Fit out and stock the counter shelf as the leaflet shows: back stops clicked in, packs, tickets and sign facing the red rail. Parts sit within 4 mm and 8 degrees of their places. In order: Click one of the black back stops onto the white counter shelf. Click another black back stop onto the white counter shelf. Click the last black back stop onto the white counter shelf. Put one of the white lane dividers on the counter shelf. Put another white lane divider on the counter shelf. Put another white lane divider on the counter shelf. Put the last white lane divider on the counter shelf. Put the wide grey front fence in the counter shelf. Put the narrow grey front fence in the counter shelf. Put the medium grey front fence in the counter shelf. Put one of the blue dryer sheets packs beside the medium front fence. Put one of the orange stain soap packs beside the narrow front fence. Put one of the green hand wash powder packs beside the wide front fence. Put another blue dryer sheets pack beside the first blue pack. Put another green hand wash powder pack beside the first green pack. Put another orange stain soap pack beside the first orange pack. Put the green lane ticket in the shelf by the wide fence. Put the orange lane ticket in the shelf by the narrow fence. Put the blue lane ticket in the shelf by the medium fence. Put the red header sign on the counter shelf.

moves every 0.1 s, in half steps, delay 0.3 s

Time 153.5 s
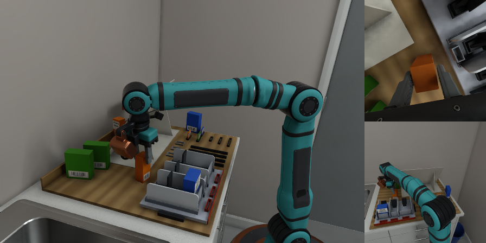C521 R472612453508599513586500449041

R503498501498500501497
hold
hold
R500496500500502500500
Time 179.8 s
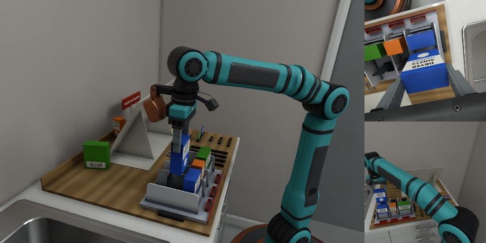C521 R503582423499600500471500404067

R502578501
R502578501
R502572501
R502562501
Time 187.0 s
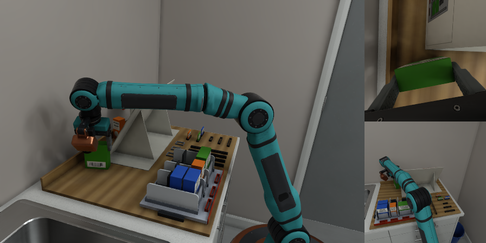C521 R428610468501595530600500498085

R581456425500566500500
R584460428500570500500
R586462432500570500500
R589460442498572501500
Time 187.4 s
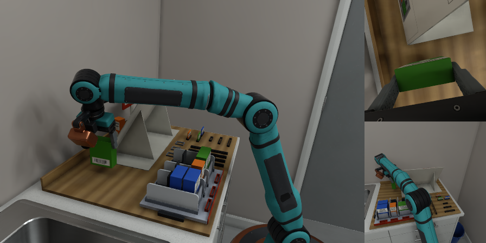C521 R440601456510595528594500465085

R593460454498572504500
R597462469498574504500
R601464486498572506500
R604466501496570507500
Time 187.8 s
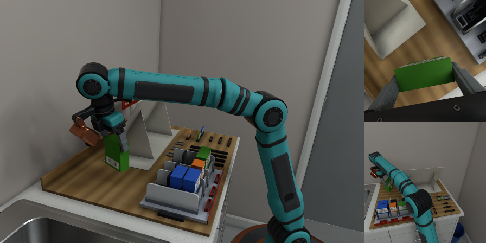C521 R455594444521596520569500427085

R607468517495568511500
R609472533493564514500
R611478545492558515500
R612480553492552513500
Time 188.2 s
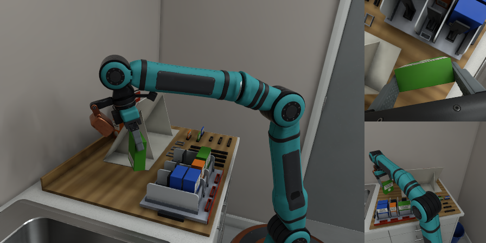C521 R474588441524597508529501404085

R610478556494546506500
R609472557498538494500
R597470550500530484500
R581472542500520478500
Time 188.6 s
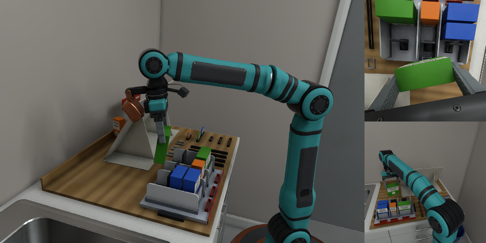C521 R495584450516599496491497400085

R558484529501512479500
R536498517502506485500
R517506508502502491500
hold
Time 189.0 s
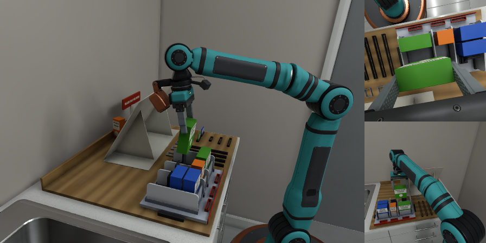C521 R512580458524597491472498404085

hold
hold
R500512500
R500530500
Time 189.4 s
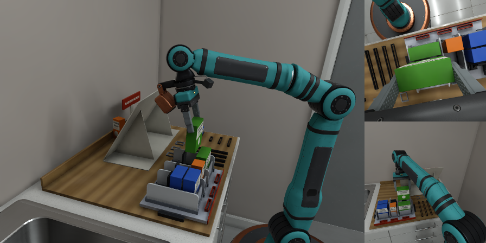C521 R515581460529595491471500404085

R500552500
R502568501
R502578501
R502580501
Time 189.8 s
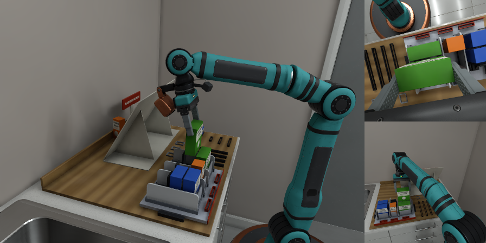C521 R515586460529595491471500404085

R502572499
R502562499
R502544501
R501526502
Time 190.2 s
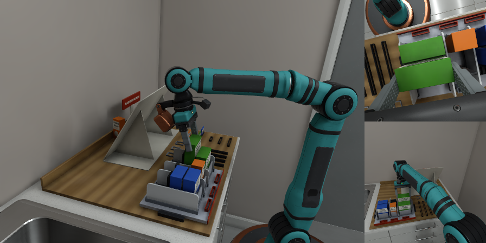C521 R515602460529595491471500404085

R501510502
R502502499
hold
hold
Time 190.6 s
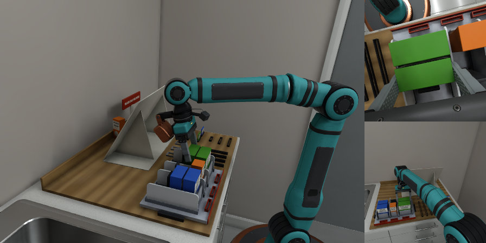C521 R515608460529595491471500404085

R502502499500500500508
hold
R502500499
hold
R502488499
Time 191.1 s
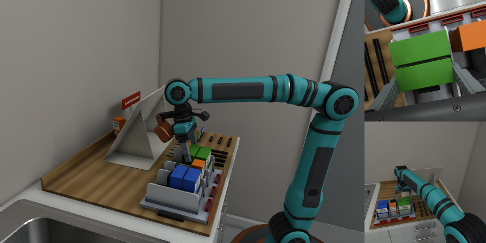C521 R515608460529595491471500404093

R502474499
R499444502501496502500
R495410506501486504500
R483388511502474506500
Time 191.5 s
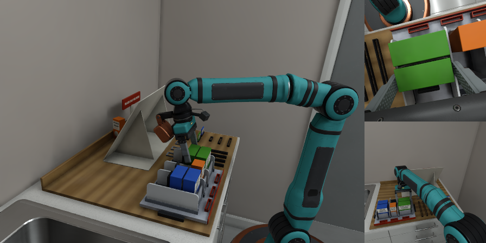C521 R515607460529595491471500404093

R466382521500462508500
R448388532501452512471
R434398542500446514500
R425410551499440514500
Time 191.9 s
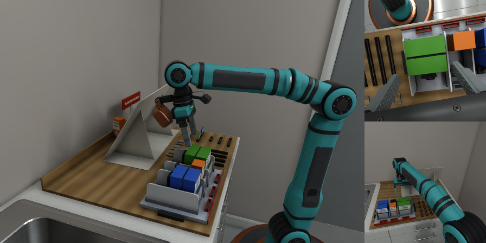C521 R512588462526596496485500401093

R421420558498438514500
R420428565496436516500
R422436573496436516500
R426444581495436515500
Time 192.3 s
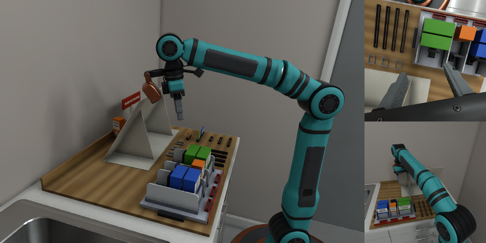C521 R496569472516599504527499404064

R430452591493438515500
R432464599491440511500
R432478609490446510500
R428494610492454509500
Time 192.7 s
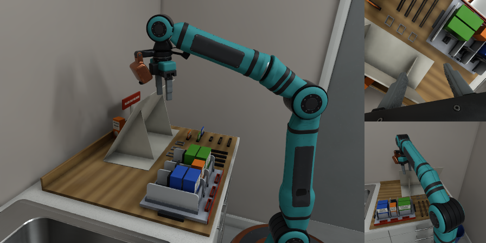C521 R484560485506600504559500419064

R421510609496466507500
R414526601498478504500
R408538594
R406548586
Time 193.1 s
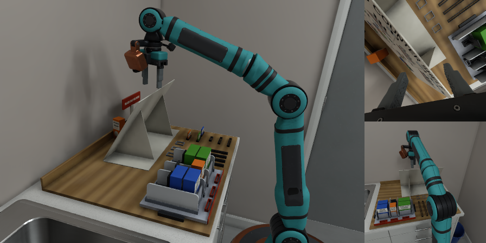C521 R470558505500600499581500441064

R408558578500500500500
R411572568
R415584561
R428594550
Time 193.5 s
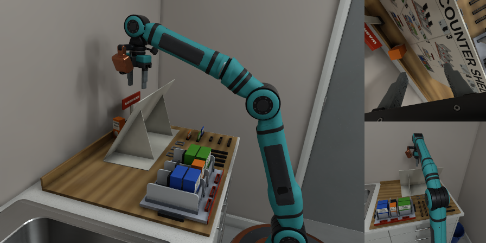C521 R452567522499600498583500445064

R443600537
R462598525
R478584514
R489566505
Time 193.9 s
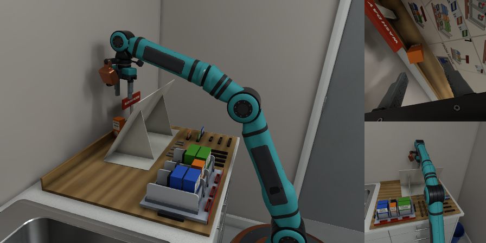C521 R437585533500600498583499445064

R497544499
R502524499
R502508499
hold
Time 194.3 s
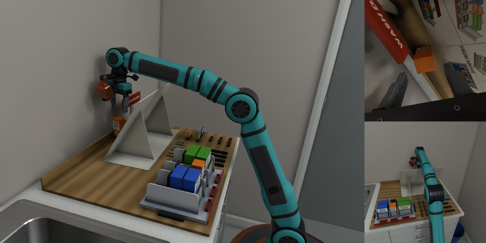C521 R434599535499600498583500445064

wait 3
R502496496
hold
hold
R502496496
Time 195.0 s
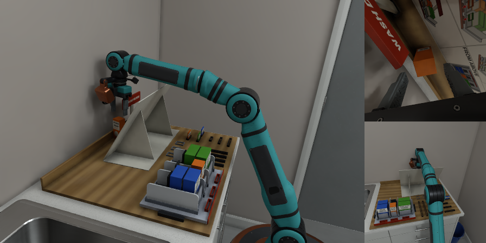C521 R434600535499600498583500445064

hold
hold
R501508497
R501518497500502500500
R501530497
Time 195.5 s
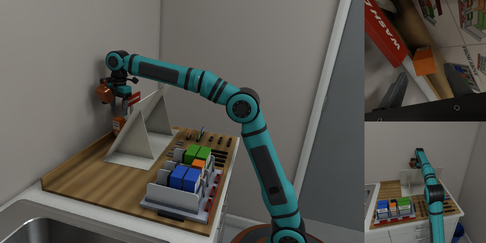C521 R434600535499600498583500445064

R502532499501502502483
R502526499501500502500
R503516498
R503506498
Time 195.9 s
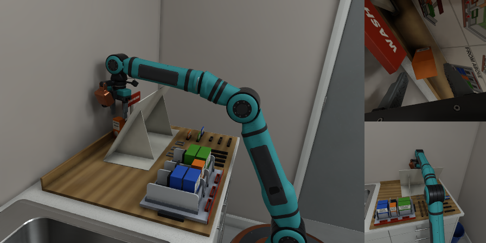C521 R433605535499600498583500444063

hold
R502498499
hold
hold
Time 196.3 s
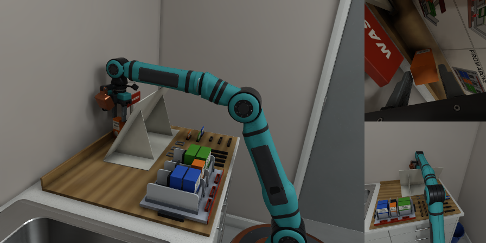C521 R433608535499600499583500444047

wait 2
R502498496500500500497
R502498496500500500496
hold
R502496499500500500497
hold
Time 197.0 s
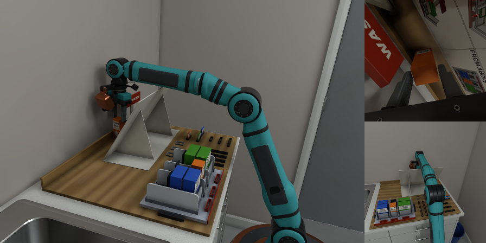C521 R433608535499600499583500444043

hold
R503488498
R503472498
R503440498
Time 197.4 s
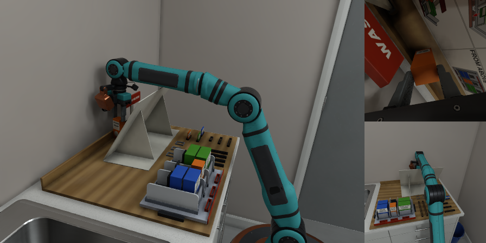C521 R433608535499600498583500444042

R502406499
R502380492500496500500
R500370483500492500500
R499386455500484500500
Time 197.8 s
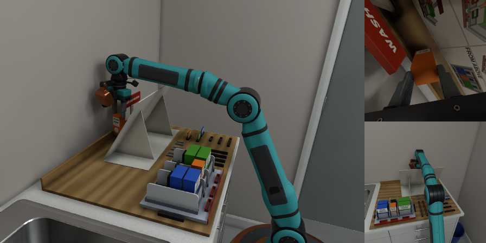C521 R433598535499600498583500444042

R498414418500476500500
R496446385500466500500
R496470368500460500500
R496482365500456500500
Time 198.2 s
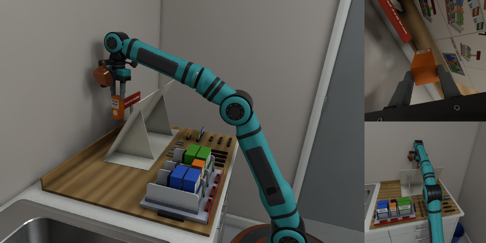C521 R433578528499600498588500452042

R496488364500452500500
R498490365500450500500
R503490366500448500500
R510490367500446500500
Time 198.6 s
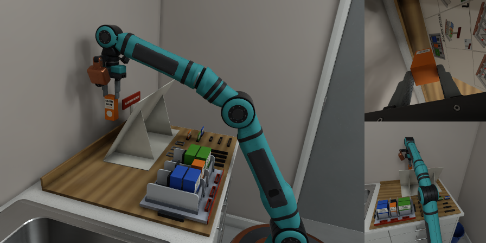C521 R432574503500600498598500478042

R516490371500444500500
R533492379498442500500
R557494393498442500500
R587496412498442500500
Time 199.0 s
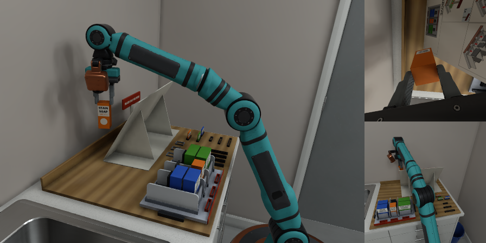C521 R433572478500600499599500514042

R607496433499442502500
R619498451500444500500
R624498461498444499500
R626500459498446499500
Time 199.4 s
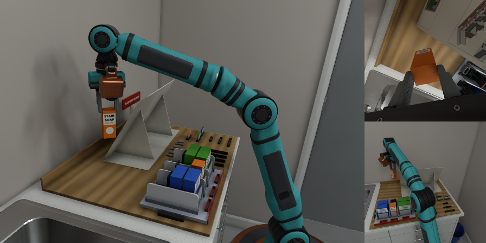C521 R446572460501600499587500550042

R627500461498448499500
R631500459500450500500
R630500460500454500500
R629500461500458500500
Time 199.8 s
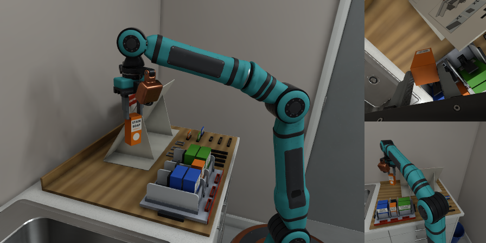C521 R470573452501600499564500577042

R625502464499464498500
R609504468499472498500
R590508472499478498500
R567510479500486500500
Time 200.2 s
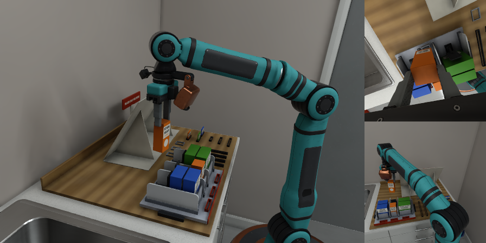C521 R494574445501600500539500592042

R544510487
R525508494
hold
hold
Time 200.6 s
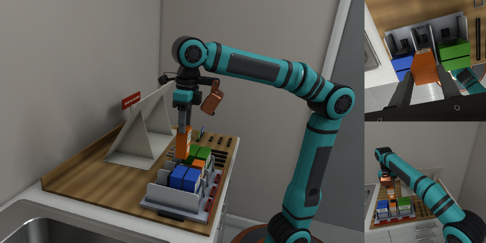C521 R507576440501600500529500596042

hold
hold
hold
hold
R503498503
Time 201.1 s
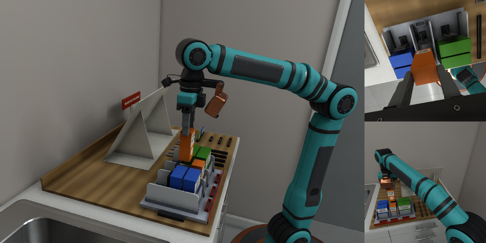C521 R509577440501600500529500596042

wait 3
R503512501
R503528501500498500500
R504552501
R504566501
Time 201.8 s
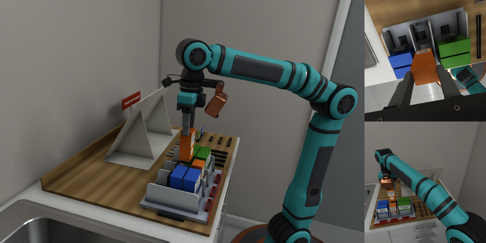C521 R509577440501600500530500596042

R504578501
R502578501
R502572501
R502560501
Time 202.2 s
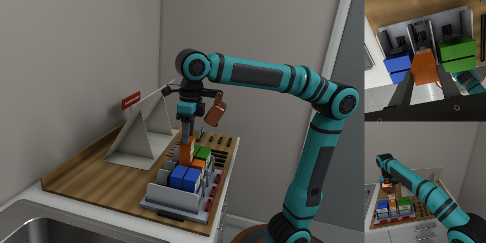C521 R509588440502600500529500596042

R502544501
R502526501
R500510500
R502502499
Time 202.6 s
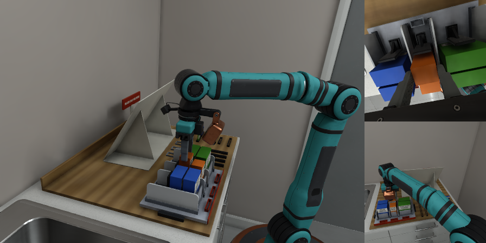C521 R509601440502600500529500596042

hold
hold
hold
R502498501500500500507
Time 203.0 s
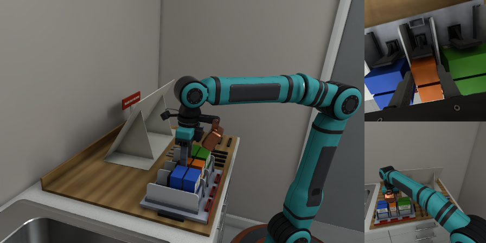C521 R509604440501600500529500596042

hold
hold
hold
R502490501
R501474502
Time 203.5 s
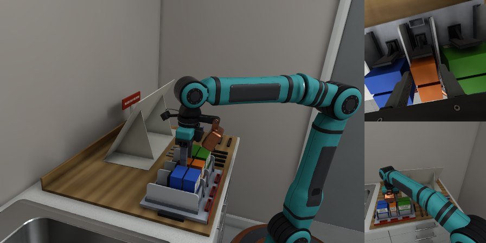C521 R509604440502600500529500596049

R503458518500504500500
R507448546499512498500
R514456581499524498473
R519474608499534498500
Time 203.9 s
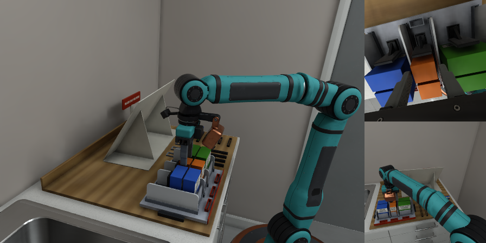C521 R509600441502600500529500596049

R523494622499544498500
R523508624499550498500
R521518623499556498500
R521522620499560498500
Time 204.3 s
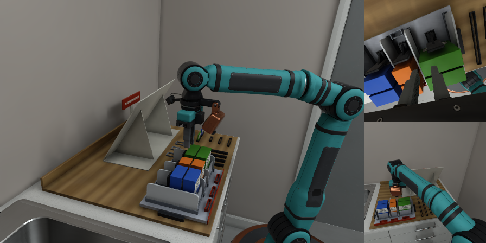C521 R512595459503600498548500588022

R521524616499562498500
R520526615499562499500
R520526613500562497500
R520528613499564497500
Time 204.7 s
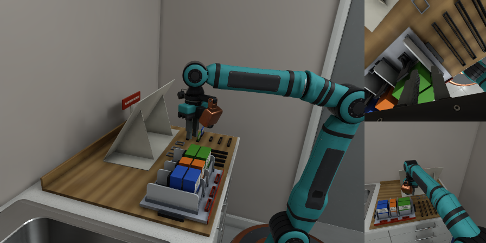C521 R515599481503600495577501564022

R520528613498564499500
R521530615500562500500
R524530616500560500500
R524532617500558500500
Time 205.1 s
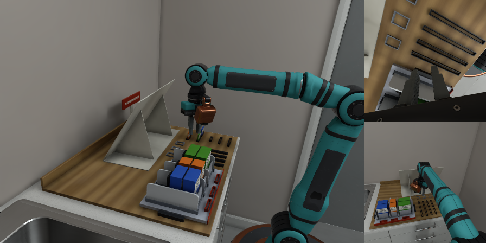C521 R519604503502600492596500528022

R523532617498552500500
R524532612500546500500
R522528600500536500500
R521524582500526500500
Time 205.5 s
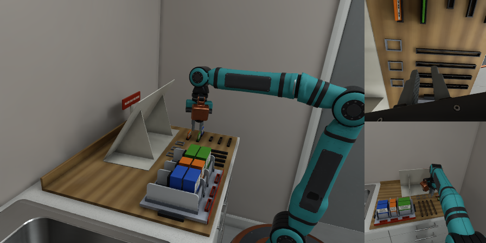C521 R523610524499600490600500492022

R515522560500518500500
R512518538
R507512519502504499500
R504504507
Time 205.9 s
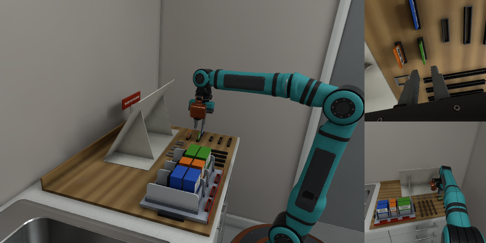C521 R526615541497599489596500473022

hold
R502498499
hold
hold
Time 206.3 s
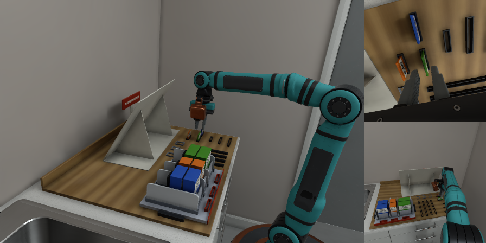C521 R527617543497599490596500471022

hold
hold
R501498496
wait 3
R502508499
R502520499
